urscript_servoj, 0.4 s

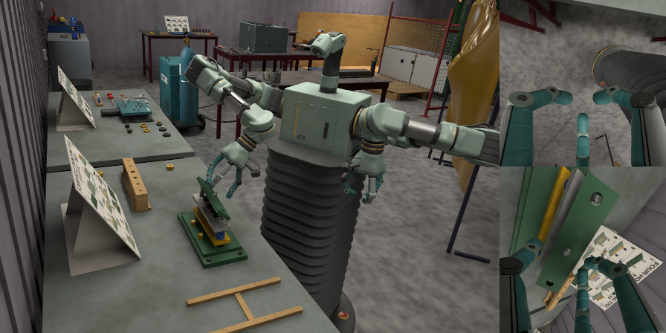R joints 115 17 -115 120 -142 111 -83, 506 -124 196, 53 -35 -77, 66 -40 63, 49, tips 0 -75 147, 10 6 147, -10 6 147. L joints 113 65 -92 135 -111 119 -52, 330 287 225, 0 1 -100, 13 -99 -1, 34, tips 0 25 133, 21 -12 132, -22 -12 133. Torso joints 379. Base. Camera 1349 572 753, -76 -51 -41, -58 81 7
servoj([2.0144, 0.2963, -2.0060, 2.0989, -2.4730, 1.9292, -1.4419]) # right
rq_move(166) # right
set_thumb([0.000, -0.075, 0.147]) # right
set_index([0.010, 0.006, 0.147]) # right
set_middle([-0.010, 0.006, 0.147]) # right
servoj([1.9688, 1.1322, -1.6078, 2.3527, -1.9318, 2.0816, -0.9108]) # left
rq_move(194) # left
set_thumb([0.000, 0.025, 0.133]) # left
set_index([0.021, -0.012, 0.132]) # left
set_middle([-0.022, -0.012, 0.133]) # left
set_torso([0.379])
set_base([0.000, 0.000, 0.0000])

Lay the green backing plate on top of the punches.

servoj([1.9940, 0.2751, -2.0720, 2.1111, -2.5580, 1.9338, -1.3908]) # right
rq_move(167) # right
rq_move(195) # left
set_index([0.022, -0.012, 0.132]) # left
set_middle([-0.021, -0.012, 0.133]) # left
set_base([0.000, 0.000, -0.0003])
